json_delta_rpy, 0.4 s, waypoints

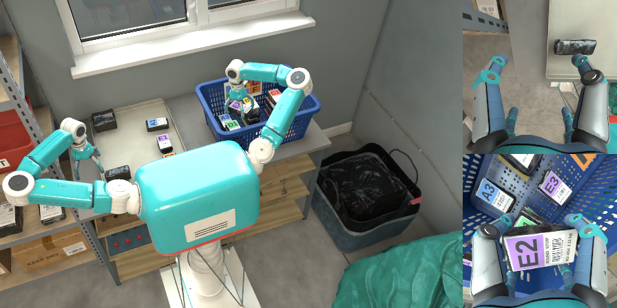R 411 -336 223, -9 -7 -99, -98 17 7, 100, tips 0 -57 124, 57 0 123, 0 56 124, -57 0 124. L 346 368 202, 0 1 -100, 70 -71 -1, 122, tips 0 68 123, 68 0 123, 0 -68 123, -68 0 123. Base. Camera -848 212 1447, 62 -25 -75, -37 -93 0

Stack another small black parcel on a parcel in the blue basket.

{"right": {"position": {"x": -10.3, "y": -89.3, "z": -78.2}, "rotation": {"roll": -5.6, "pitch": -2.0, "yaw": -28.6}, "grip": 0.67, "thumb": {"thumb_x": 0.0, "thumb_y": 11.3, "thumb_z": 0.9}, "index": {"index_x": -20.6, "index_y": 0.0, "index_z": 0.2}, "middle": {"middle_x": 2.0, "middle_y": -20.0, "middle_z": -0.1}, "ring": {"ring_x": 20.2, "ring_y": 0.0, "ring_z": 0.2}}, "left": {"position": {"x": 0.0, "y": 0.1, "z": -0.2}, "index": {"index_x": -0.1, "index_y": 0.0, "index_z": 0.1}, "middle": {"middle_x": 0.0, "middle_y": -0.3, "middle_z": 0.0}, "ring": {"ring_x": -0.6, "ring_y": 0.0, "ring_z": 0.1}}}
